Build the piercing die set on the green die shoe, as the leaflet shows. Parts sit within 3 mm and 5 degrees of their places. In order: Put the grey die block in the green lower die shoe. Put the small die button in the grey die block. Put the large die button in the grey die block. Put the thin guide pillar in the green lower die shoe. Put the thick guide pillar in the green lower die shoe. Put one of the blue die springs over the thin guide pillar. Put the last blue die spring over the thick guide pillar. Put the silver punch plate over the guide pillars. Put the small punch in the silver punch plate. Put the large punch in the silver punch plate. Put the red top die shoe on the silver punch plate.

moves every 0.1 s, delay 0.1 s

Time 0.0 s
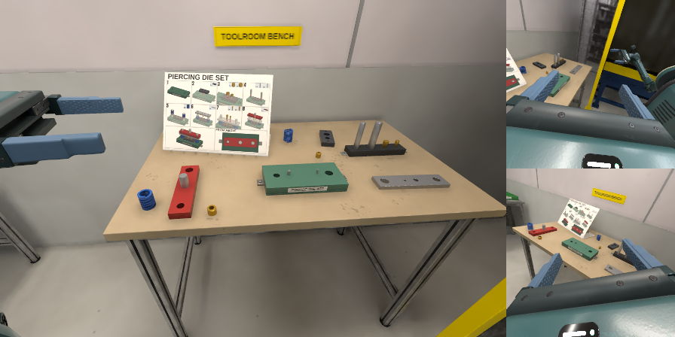C535 R604545314444507582573457553110e620587211 L457527317595508530530500405110e398595278

hold
R500498500 L500498500
R500491500e500491500 L500491500e500491500
R500483500e500482500 L500483500e501483499
R500476500e500477500 L500477500e500477500
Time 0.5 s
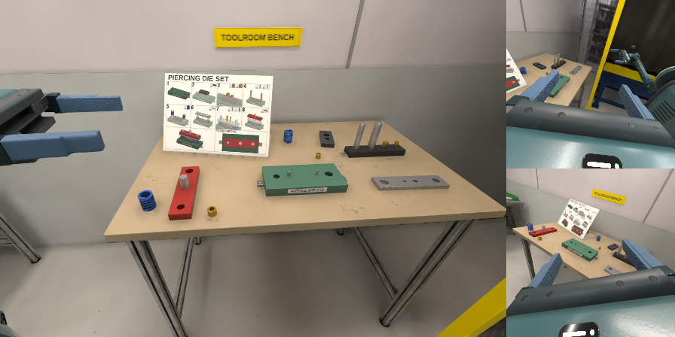C535 R604545314444507582573457553110e620588211 L457526317595508530530500404110e398596279

R500473500e502475501 L500473500e497474503
R500475500e502476501 L500474500e497474503
R500478500e501478500 L500478500e499478501
R500480500e500480500 L500480500e500481499
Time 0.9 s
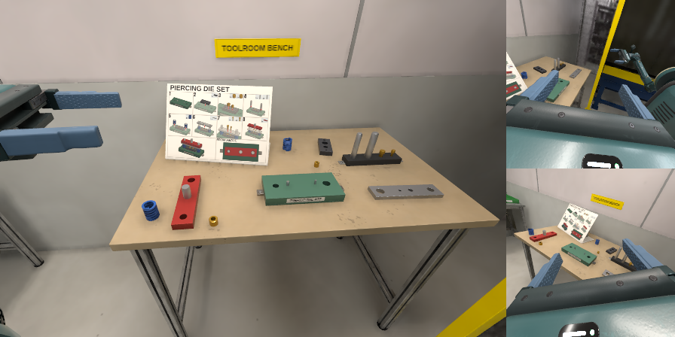C535 R604544314444507582573457553110e621587211 L457525317595508530530500404110e397595280

R500481500e499480500 L500480500e501481499
R500483500e498481499 L500482500e502482498
R500488500e497486499 L500488500e504488496
hold
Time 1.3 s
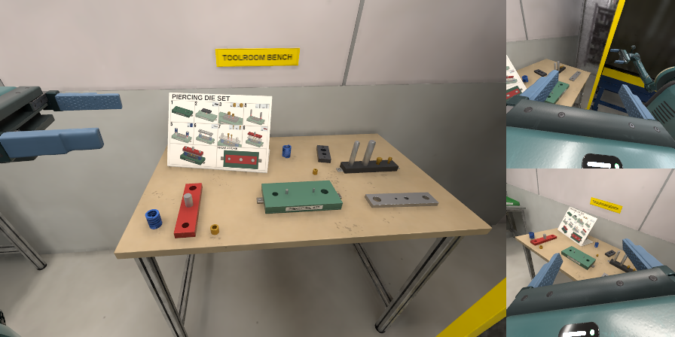C535 R604544314444507582573457553110e620587211 L457526317595508530530500405110e397595279

hold
hold
hold
hold
B501499501
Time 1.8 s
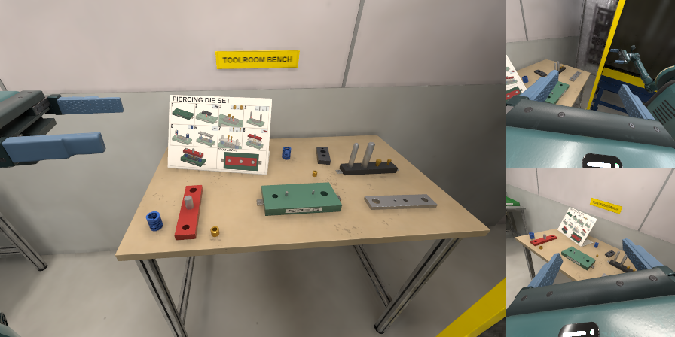C535 R604545314444507582573457553110e620587211 L457527317595508530530500404110e398595278

L500500500 B505496506
B511491513
B518486521
B525481529
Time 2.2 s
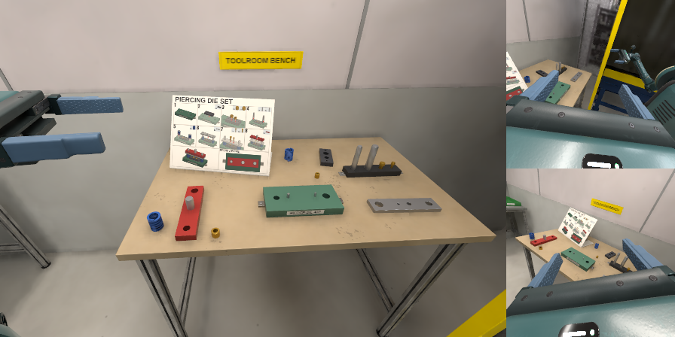C535 R604545314444507582573457553110e619587209 L457527317595508530530500404110e398595279

B532477536
B537473542
B541470547
B544468551
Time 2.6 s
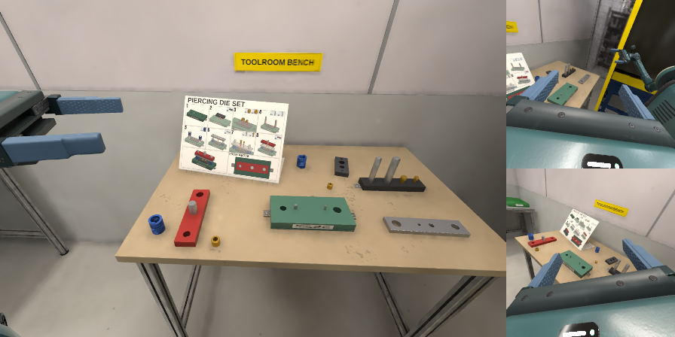C535 R604545314444507582573457553110e618587207 L457527317595508530530500405110e397595279

B547467553
B548466555
B549465556
B548465555
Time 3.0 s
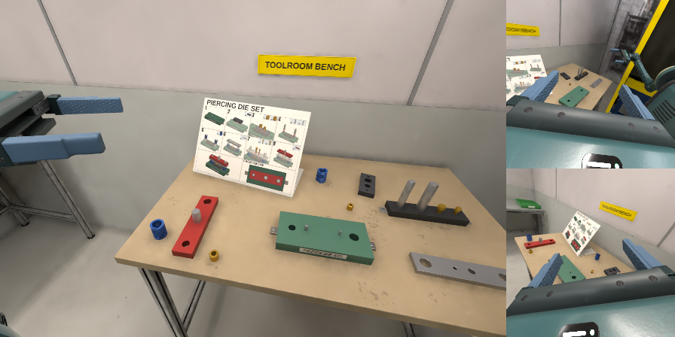C535 R604545314444507582573457553110e617587206 L457527317595508530530500405110e396595279

B546467553
B543469550
B540471546
B536474541
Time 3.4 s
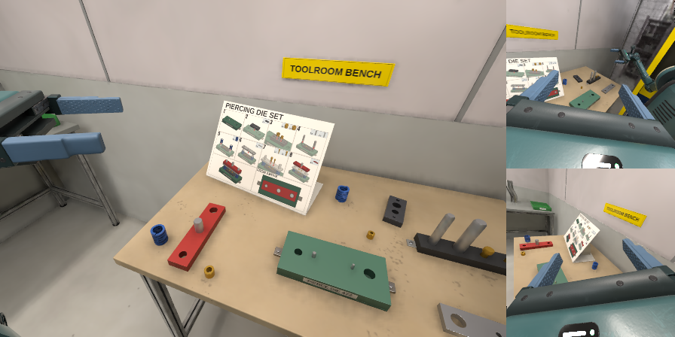C535 R604545314444507582573457553110e618587207 L457527317595508530530500405110e397595278

B530478535
B524482528
B517487520
B510492512
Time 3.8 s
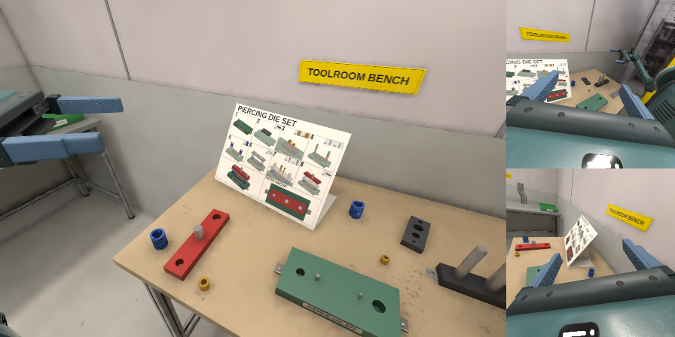C535 R604545314444507582573457553110e619587209 L457527317595508530530500405110e397595278

hold
hold
hold
hold
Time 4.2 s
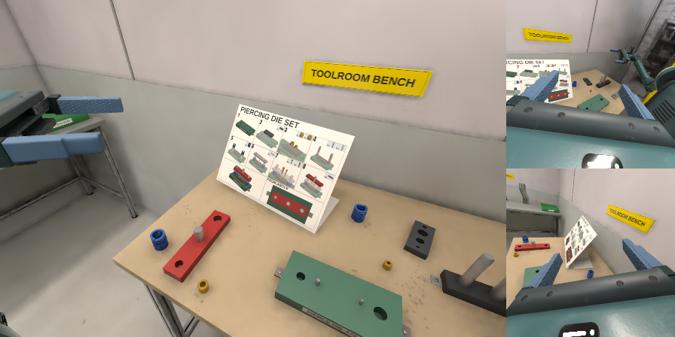C535 R604545314444507582573457553110e620587211 L457527317595508530530500404110e398595279

hold
hold
R500501501500500500464 L500501501500500500460
R501505505497502500500 L502504505499499502460
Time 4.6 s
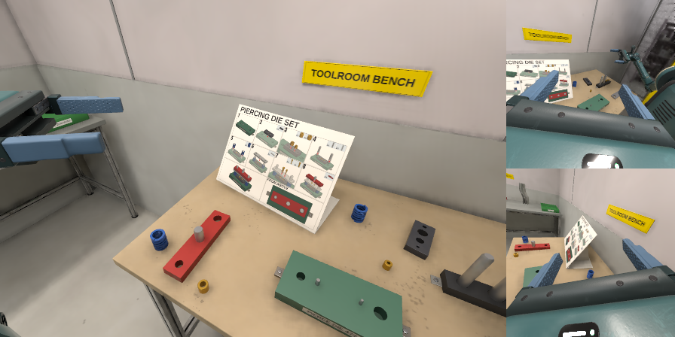C535 R604545314444507582573457553110e620587211 L457527317595508530530500404110e398595278

R503512510494504500500 L505509512498497505460
R505523518489506501500 L509519522497494509460
R508534526484509503500 L513529531495491513460
R510542532479512504500 L516539535493488516466
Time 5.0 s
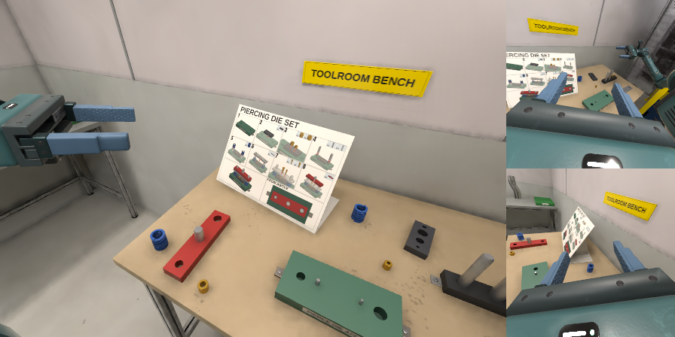C535 R606553320449516585577464553075e622584210 L460533324592518535535500406077e396593278

R511547533476514505500 L516545534491486518500
R512550531475515507500 L515551529490486519500
R513551529475517508500e511479524 L513554523489486520500e489481506
R513551528474519508500e503497535 L512557515487485519500e494485508
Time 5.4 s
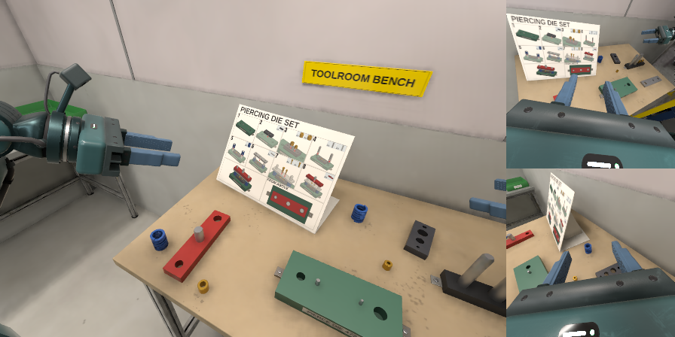C535 R610573333463542583589489545074e629570214 L466553337576546547552500415047e389587278

R511550528473521508500e496511544 L510558508487485518500e499490510
R509548527473524507500 L508559499486486516500e504498509
R508544525473526505500 L506559493486487515500e509505509
R508538522475527504500 L504557487486487514500e512510506
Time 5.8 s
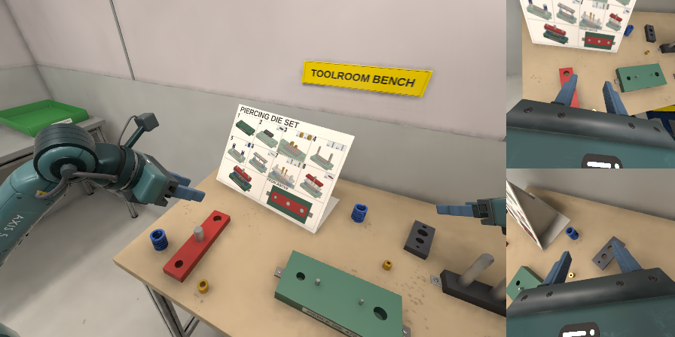C535 R614594345482569570598511515074e628573231 L470578339551572548569499428047e389583282

R507534520477528502500 L503556482486488513500e513514503
R506530517480530499500 L502555478487489511500e512516498
R506526515482531498500 L501554475487490510500e511518494
R505525511484531497500 L500549474488491509500
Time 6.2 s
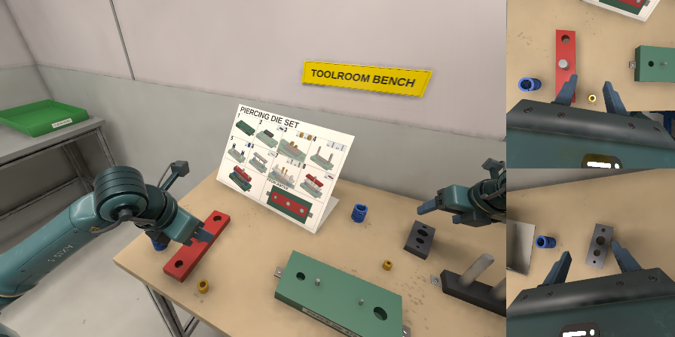C535 R618608352505588547595511470074e620576251 L471602331529587539581500441047e394588283

R503525508487529497500 L500542475489492507500
R500522505491522498500 L500530481492494505500
R499516502495513499500 L500519488495496503500
R499509500498506500500 L500509494
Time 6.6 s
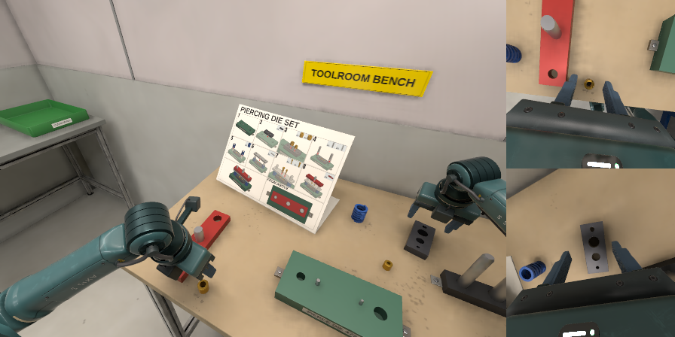C535 R619618355521594526577500437074e611577266 L471618322517594529586500450047e397594279

hold
hold
hold
R501503500
R501508499
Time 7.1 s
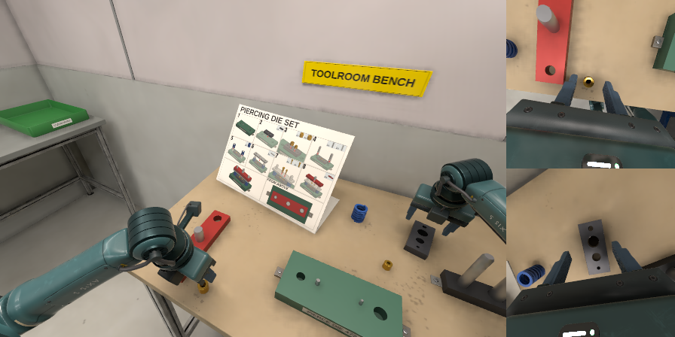C535 R618620355521595524575500434074e609577267 L471620321516594529587500451047e398595278

R501516498500501500500
R502521497
R501524498
R500522499499500500500
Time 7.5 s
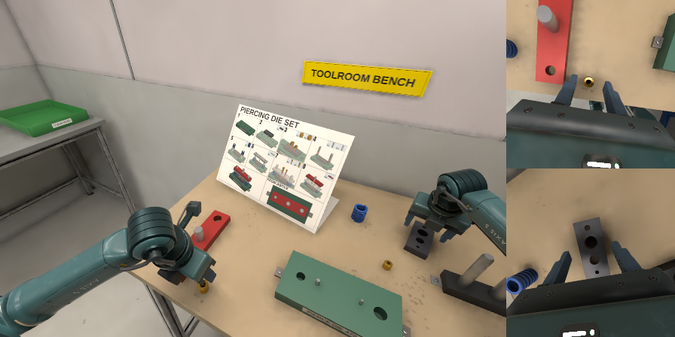C535 R619627354522595524575500434074e609579266 L471620321516594529587500451047e398595278

R499517500
R500511500500500500500
R501506500
hold
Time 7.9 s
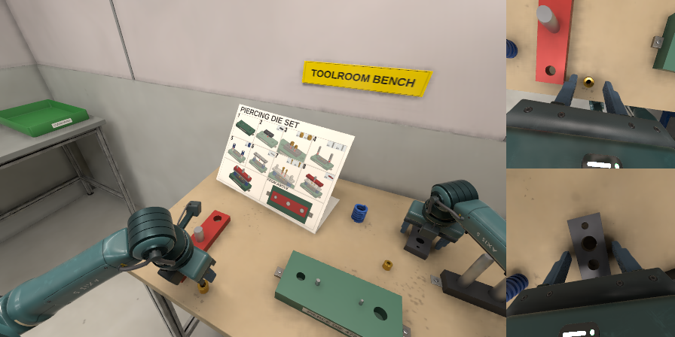C535 R619633354522595523575499434074e607581266 L471620321516594529587500451047e398595278

hold
hold
R500499500500500500460
R500499500500500500460
R500500500500500500460
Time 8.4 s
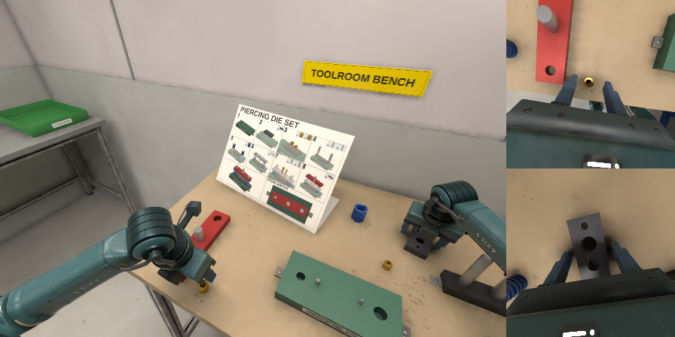C535 R619633354522595523575499434068e607581266 L471620321516594529587500451047e398595278

R500500500500500500460
R500500500500500500460
R499500500500500500490
R499498500500500500490
R499494500500500500490
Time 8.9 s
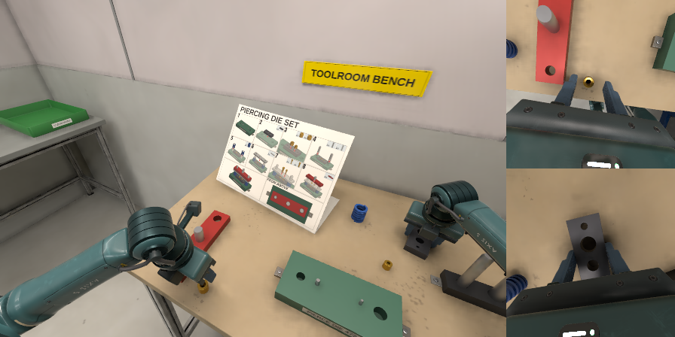C535 R619633354522595523575499434052e607581266 L471620321516594529587500451047e398595278

R494487500500498500500
R485477499501494500500
R471473497501486500500
R458474494500475500500
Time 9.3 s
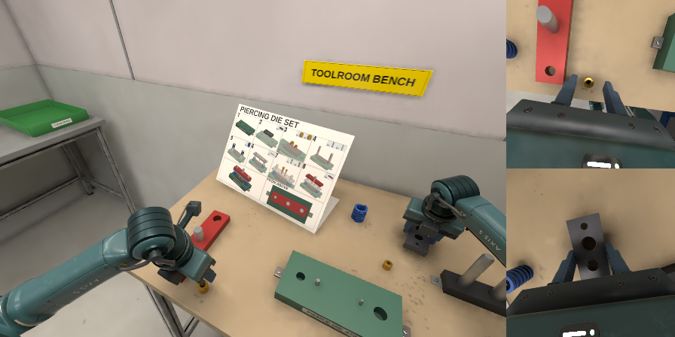C535 R615628354520595525579500438052e608581265 L471619321516594528587500451047e398595278

R450479491500468500500
R448484488500465500500
R448488485500465500500
R449489482500465500500e502505492
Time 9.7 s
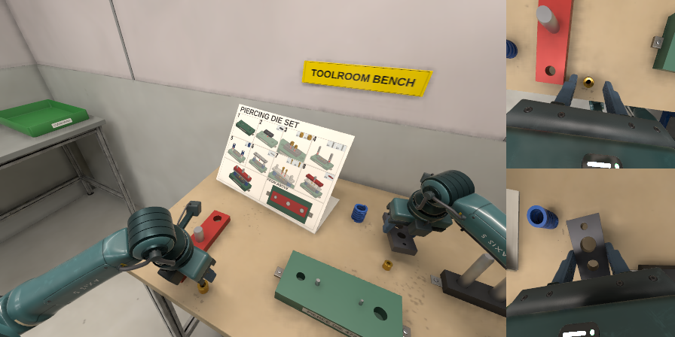C535 R594621350507595531598499480052e611580262 L471620321516594529587500451047e398595278

R450490478500464500500e502504493
R451491475500464500500
R453492472500464501500
R454493468500464501500
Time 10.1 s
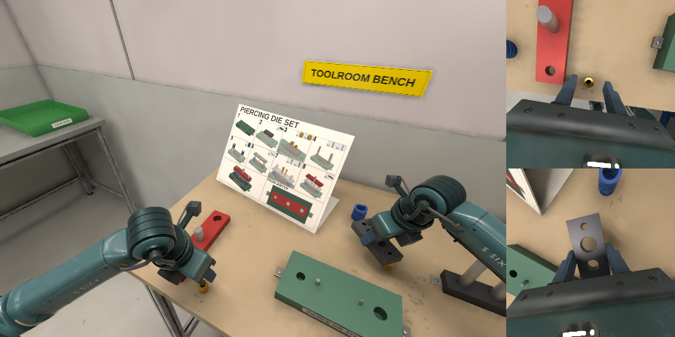C535 R574618340491595530595499532052e613582259 L471620321516594528587500451047e398595278

R457494465500464500500
R459496462500465500500
R463498462500467501500
R466501462500472501500
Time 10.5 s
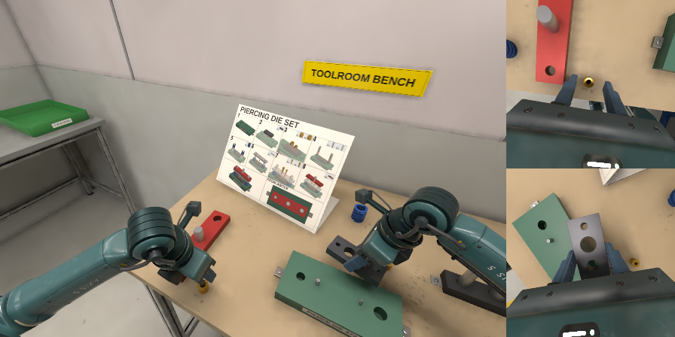C535 R556617325477595521567500575052e614582256 L471620321516594528587500451047e398595278

R474502469500480500500
R484503479500490500500
R493503490
R497501496
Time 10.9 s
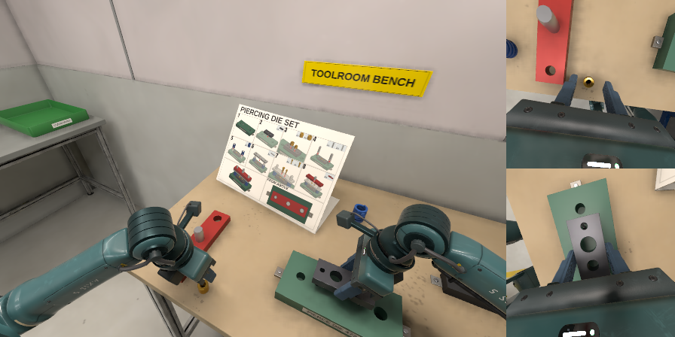C535 R547619314472595515547500588052e614583255 L471620321516594529587500451047e398595278

R499499499
R499497499500499500500
hold
R500497500
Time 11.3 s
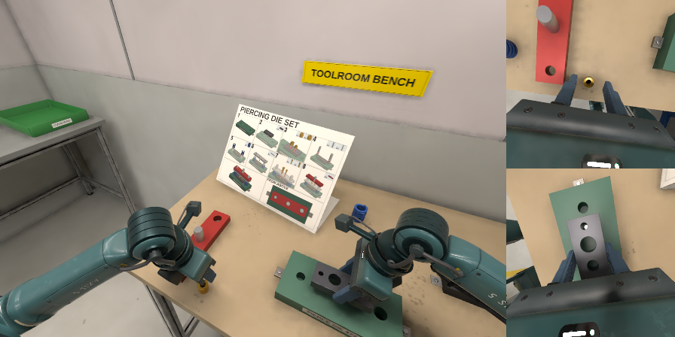C535 R546619313472595515546500589052e614584254 L471620321516594529587500451047e398595278

hold
R500498501
R500499501500501501500
R500500500
R500501500
R500502500
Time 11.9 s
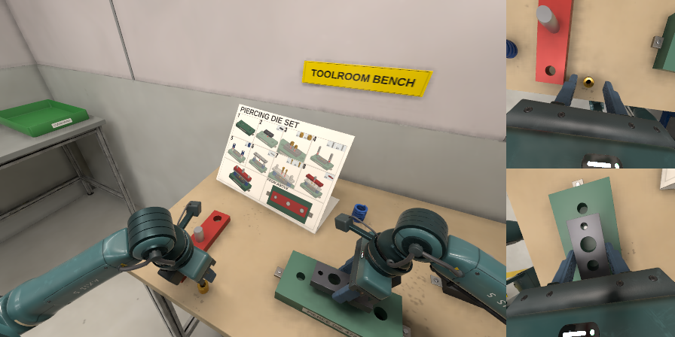C535 R546620314471595515547501588052e614584254 L471620321516594529587500451047e398595278

R500503499
R500503499
R500503500
R500502500
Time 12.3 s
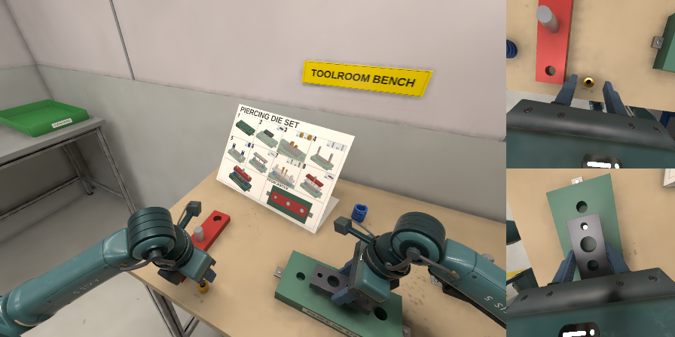C535 R546622314471595515547501588052e614585253 L471620321516594529587500451047e398595278

R501503500
R501503500
R500503500
R500503500
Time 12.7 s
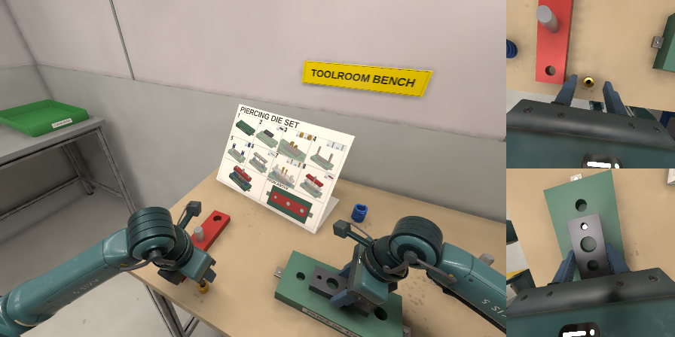C535 R546624314471595515547501588052e614586253 L471620321516594529587500451047e398595278

R500503500
R500502500
hold
hold
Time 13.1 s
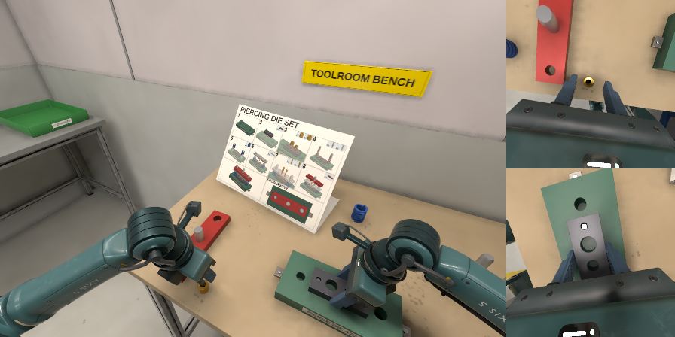C535 R546626314471595515547500588052e613586253 L471620321516594529587500451047e398595279

R500502500500501500514
hold
R500501500
R500498499
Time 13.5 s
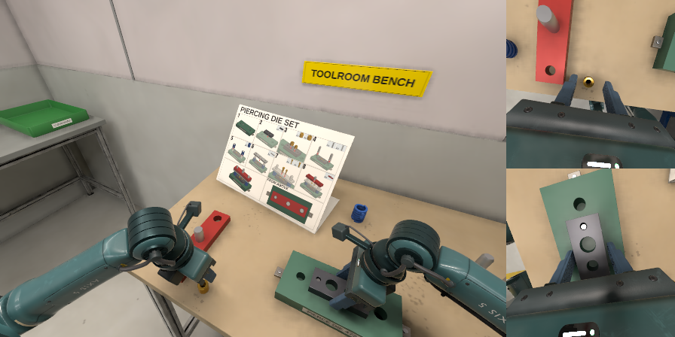C535 R546626314472595516547500588063e613586252 L471620321516594529587500451047e398595278

R500494499
R500491500
R500486500
R503481501499501500500
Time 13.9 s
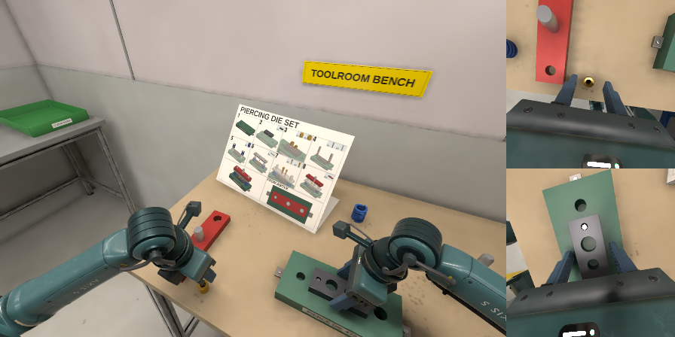C535 R546624314472595516547500588066e614586253 L471620321516594529587500451047e398595278

R514478508500511501500
R528479515501523501500
R540488522501533501500
R547498525501539501500
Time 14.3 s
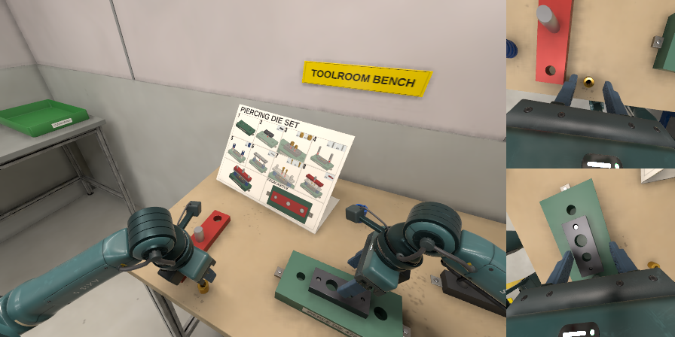C535 R552615317474594520561500579066e616582253 L471620321516594529587500451047e398595278

R549506526501541501500
R550510526502541501500
R546511524502537501500
R541511520502532500500
